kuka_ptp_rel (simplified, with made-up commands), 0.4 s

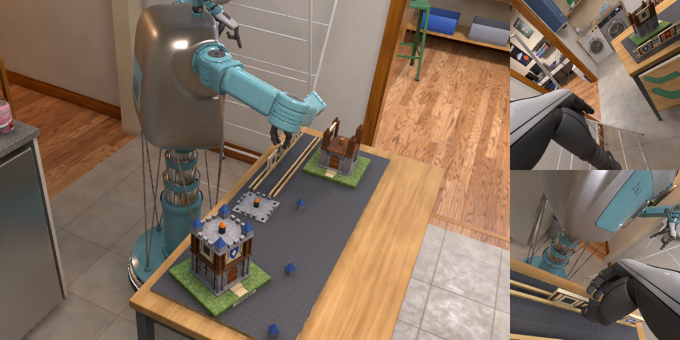R joints 96 70 -112 122 116 -56 -77, 305 -227 113, 0 1 -100, -39 92 1, 21, tips 15 29 125, 24 65 126, 6 65 125. L joints -26 51 61 141 85 -91 -4, 288 392 234, 0 0 -100, -92 39 0, 64, tips 15 8 124, 15 -100 126, 6 -43 74. Torso joints 336. Base. Camera -339 -1626 1059, 30 76 -57, 94 -32 7

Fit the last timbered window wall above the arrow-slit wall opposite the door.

R: PTP_REL {A1 -0.85, A2 -5.76, A3 -2.32, A4 -0.92, A5 -0.49, A6 -5.66, A7 -12.26}
L: PTP_REL {A1 -0.06, A2 -0.11, A3 -0.07, A4 0.05, A5 -0.10, A6 0.04, A7 -0.07}
L: GRIP(64.1)
